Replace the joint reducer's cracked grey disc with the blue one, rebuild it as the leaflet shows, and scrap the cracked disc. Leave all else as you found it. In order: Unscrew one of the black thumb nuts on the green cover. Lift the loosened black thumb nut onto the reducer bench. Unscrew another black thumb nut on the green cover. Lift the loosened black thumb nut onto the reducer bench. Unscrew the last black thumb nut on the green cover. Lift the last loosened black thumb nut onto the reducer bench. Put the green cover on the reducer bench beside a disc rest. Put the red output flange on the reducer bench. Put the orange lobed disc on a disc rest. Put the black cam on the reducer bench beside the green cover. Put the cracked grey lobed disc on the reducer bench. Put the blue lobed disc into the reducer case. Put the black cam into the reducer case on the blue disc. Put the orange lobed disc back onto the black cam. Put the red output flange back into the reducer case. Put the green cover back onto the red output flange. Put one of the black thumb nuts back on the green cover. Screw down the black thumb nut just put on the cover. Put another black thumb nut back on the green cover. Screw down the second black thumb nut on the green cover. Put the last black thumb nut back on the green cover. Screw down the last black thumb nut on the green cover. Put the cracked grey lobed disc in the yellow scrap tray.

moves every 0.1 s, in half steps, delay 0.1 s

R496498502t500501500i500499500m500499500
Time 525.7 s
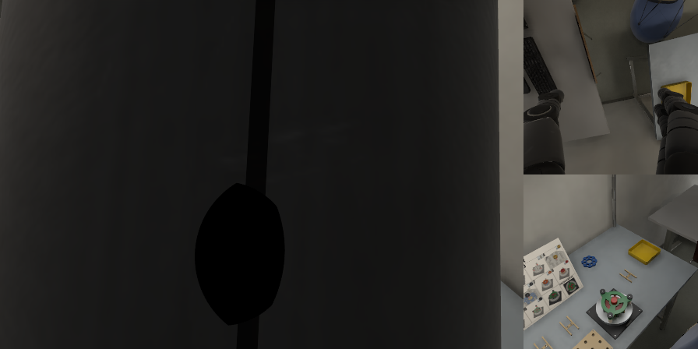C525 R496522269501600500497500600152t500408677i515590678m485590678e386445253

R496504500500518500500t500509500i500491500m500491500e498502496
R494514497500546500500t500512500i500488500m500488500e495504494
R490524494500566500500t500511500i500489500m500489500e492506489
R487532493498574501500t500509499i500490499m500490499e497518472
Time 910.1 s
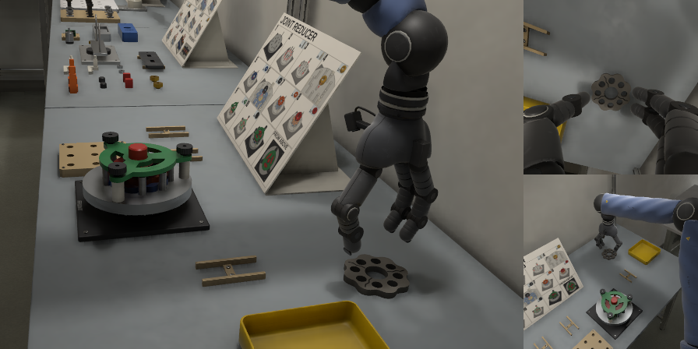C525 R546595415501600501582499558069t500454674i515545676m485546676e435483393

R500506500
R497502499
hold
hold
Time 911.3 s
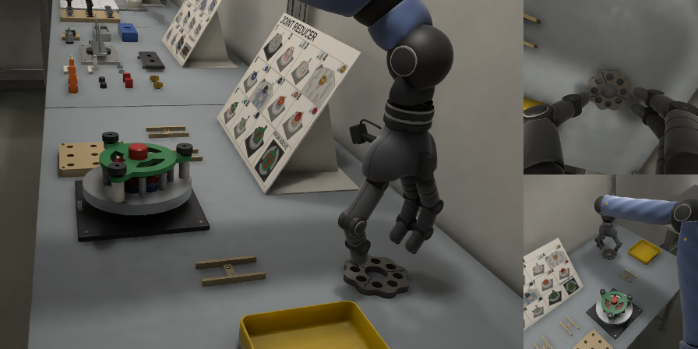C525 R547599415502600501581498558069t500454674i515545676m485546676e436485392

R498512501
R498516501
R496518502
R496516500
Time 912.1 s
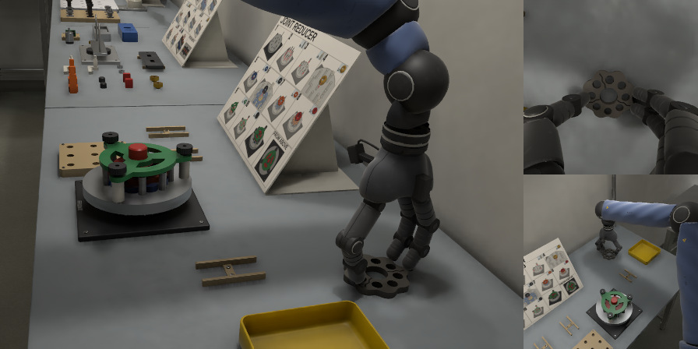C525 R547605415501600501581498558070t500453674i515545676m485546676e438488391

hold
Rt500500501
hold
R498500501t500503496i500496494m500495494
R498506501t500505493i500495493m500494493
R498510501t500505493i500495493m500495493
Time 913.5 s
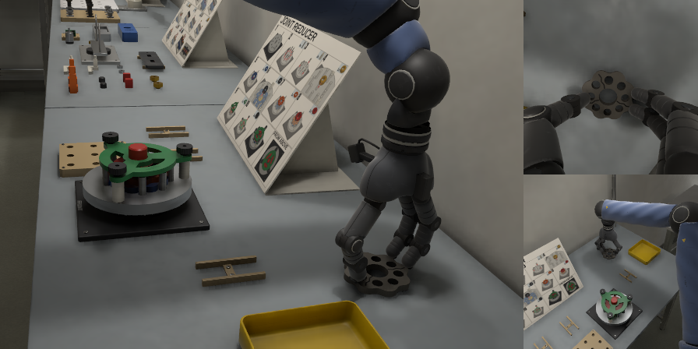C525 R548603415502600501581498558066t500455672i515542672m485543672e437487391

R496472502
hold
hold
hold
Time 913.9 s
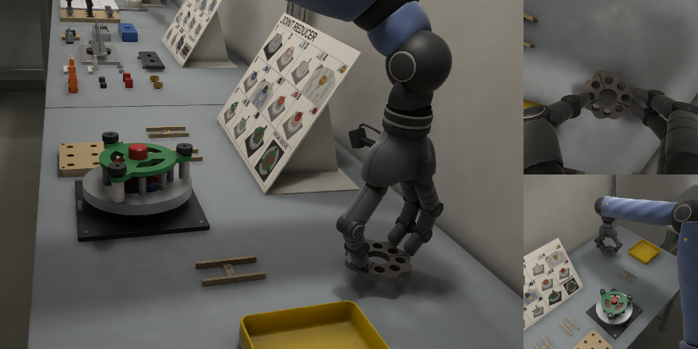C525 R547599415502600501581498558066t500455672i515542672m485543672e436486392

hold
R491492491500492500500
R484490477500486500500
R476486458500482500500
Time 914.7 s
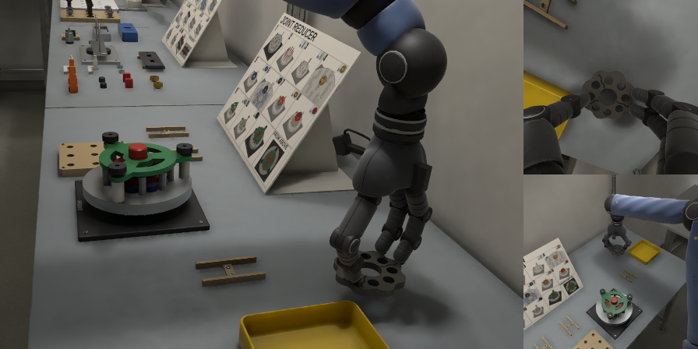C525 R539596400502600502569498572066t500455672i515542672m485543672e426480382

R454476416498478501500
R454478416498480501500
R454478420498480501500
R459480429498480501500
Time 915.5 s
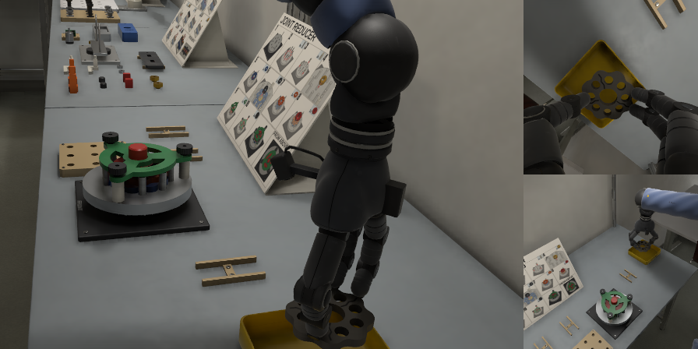C525 R522590368501600501547498588066t500455672i515542672m485543672e409473369

R494506492
R496504497
hold
hold
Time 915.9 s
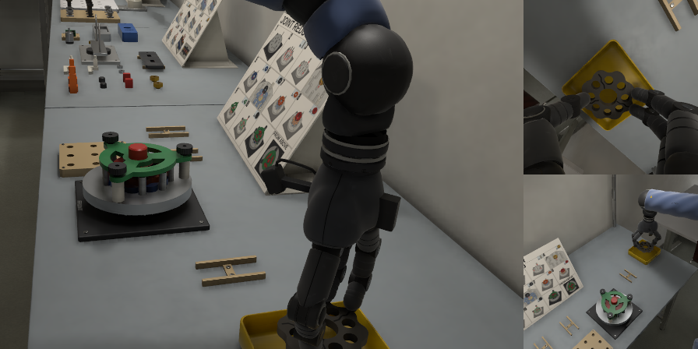C525 R521592366501600501545499589066t500455672i515542672m485543672e409474369

R496496502
hold
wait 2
R498502501
R498508501
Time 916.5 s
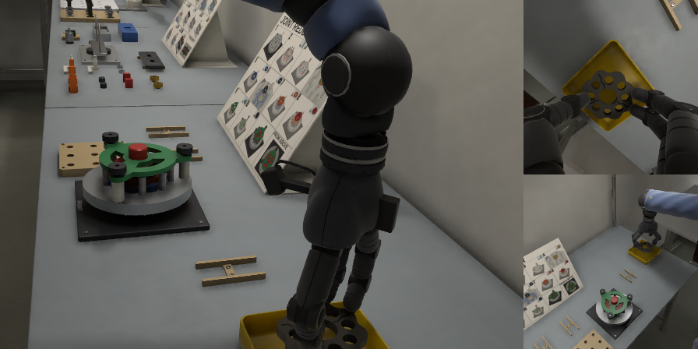C525 R521593366501600500545499589066t500455672i515542672m485543672e409474369

R496514502
R496518500
R497524499
R498528501
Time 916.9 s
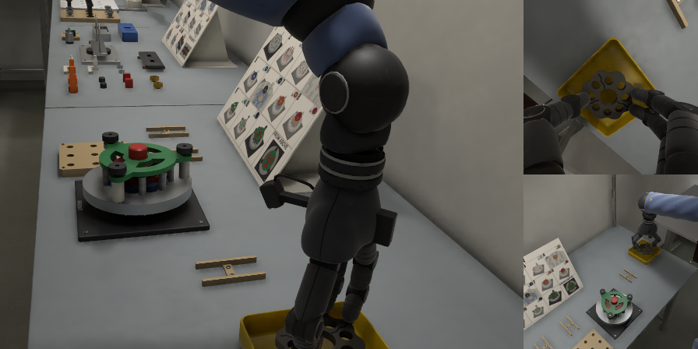C525 R521598366500600501545499589066t500455672i515542672m485543672e411477367

R496528502
R496522502
R498514501
R498510501
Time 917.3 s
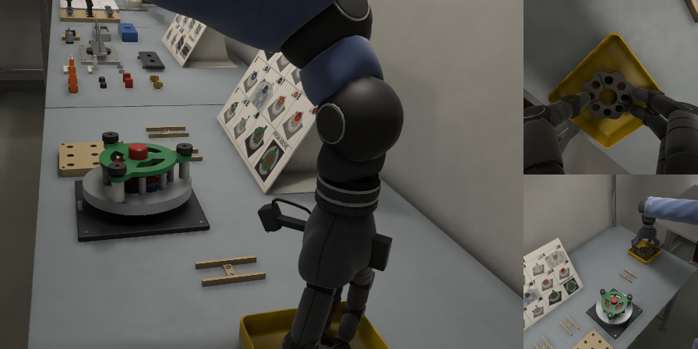C525 R521604366500600500545499589066t500455672i515542672m485543672e412480365

R498504501
R498500501
hold
Rt500512497i500492498m500491498
R497496499t500504499i500497499m500497499
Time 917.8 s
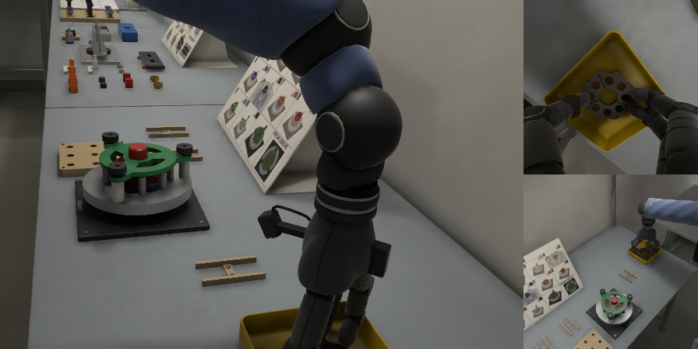C525 R521605366500600500545500589066t500455671i515542672m485543672e412480365

R496492500t500499501i500501501m500501501
R496488500t500497504i500502504m500502504
R498484501t500496505i500502505m500502505
R498478501i500504505m500504505
R496478502t500499502m500502503
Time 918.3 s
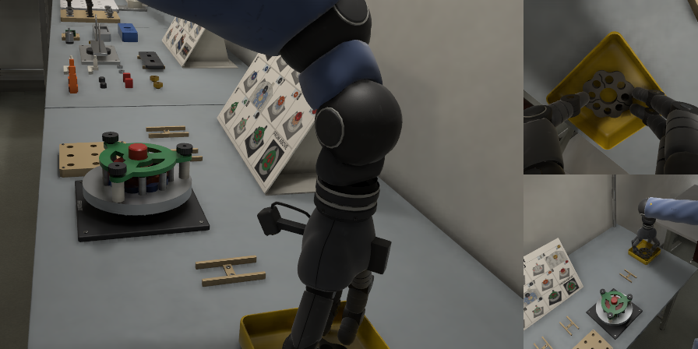C525 R521603366501600500545499589072t500451675i515545676m485545676e411479365

R496484502
R497492499500502500500
Rt500501500
hold
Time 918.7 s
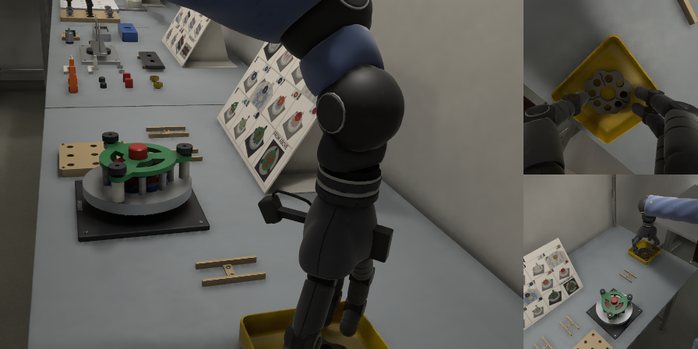C525 R521600366501600500546499589075t500451677i515548678m485547678e411479366

R496494502
R496484502
R498472501
R498458501
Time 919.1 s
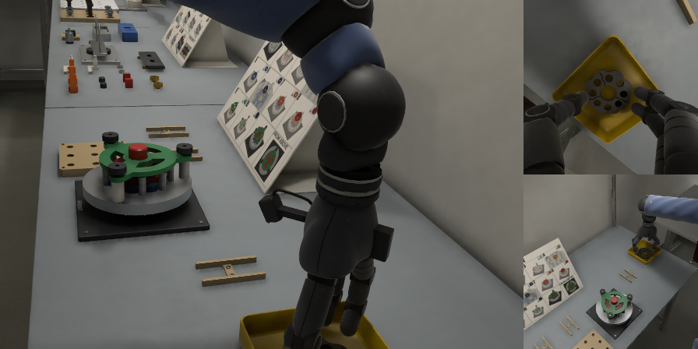C525 R521599366501600500546499589074t500451677i515548678m485547678e411477366

R496444500t500496500i500504500m500504500e499480523
R496434500t500487500i500512500m500513500
R496430502t500481500i500518500m500519500
R498438501t500485500i500515500
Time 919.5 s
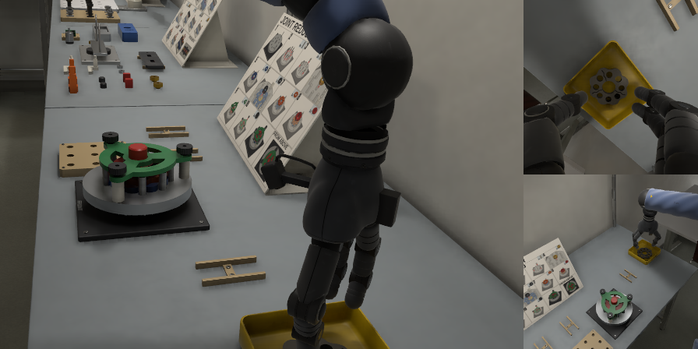C525 R521587366501600500546499589088t500444677i515554678m485554679e408471371

R498448501
R497458499
R497468499
R497482499
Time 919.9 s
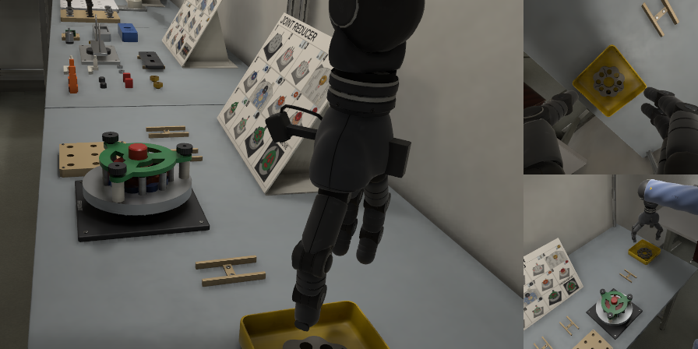C525 R521577366501600500546499589111t500432677i515566678m485566678e406467375

R498490501
hold
hold
R496496500
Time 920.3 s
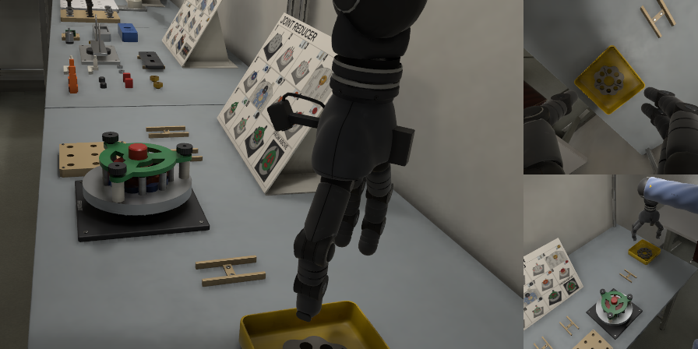C525 R521575366500600501546499589112t500432677i515566678m485566678e407467375

hold
hold
hold
hold
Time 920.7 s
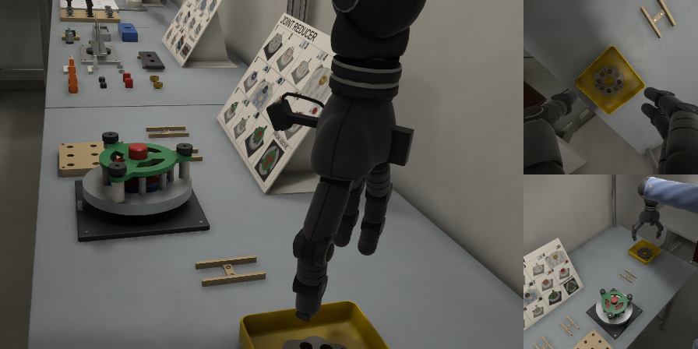C525 R521575366500600500546499589112t500432677i515566678m485566678e406467375

hold
hold
hold
hold
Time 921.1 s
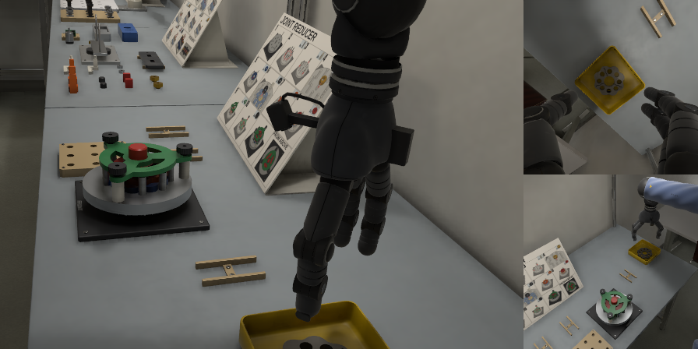C525 R521575366500600500546499589112t500432677i515566678m485566678e406467375

hold
hold
hold
hold
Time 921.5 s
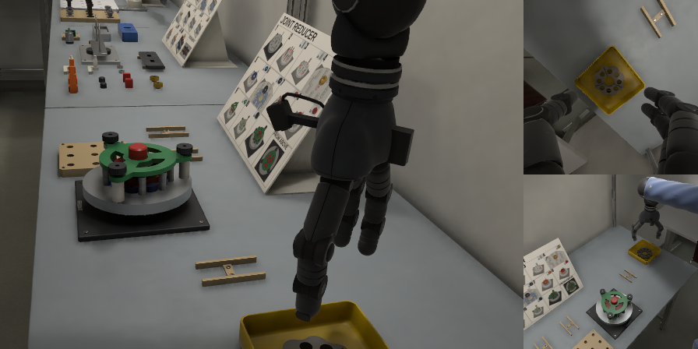C525 R521575366500600500546499589112t500432677i515566678m485566678e406467375

done
